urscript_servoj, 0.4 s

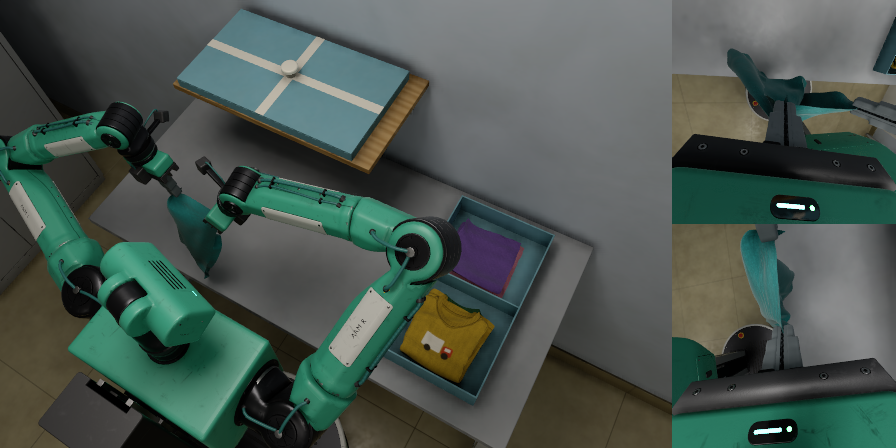R joints 132 16 -97 119 126 -45 6, 345 131 354, -1 53 -85, 100 1 -1, 2. L joints 110 69 -67 132 129 -100 -110, 345 256 367, 3 -25 -97, -5 -97 25, 2. Torso joints 583. Base. Camera -51 -509 1452, 39 32 -86, 52 -85 -8
servoj([2.2991, 0.2868, -1.6886, 2.0692, 2.1912, -0.7929, 0.1086]) # right
rq_move(251) # right
servoj([1.9258, 1.2059, -1.1712, 2.2964, 2.2434, -1.7467, -1.9179]) # left
rq_move(250) # left
set_torso([0.583])
set_base([0.000, 0.000, 0.0000])

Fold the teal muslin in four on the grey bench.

servoj([2.2996, 0.2866, -1.6889, 2.0693, 2.1910, -0.7926, 0.1097]) # right
rq_move(255) # right
rq_move(255) # left
set_base([0.000, 0.000, -0.0001])
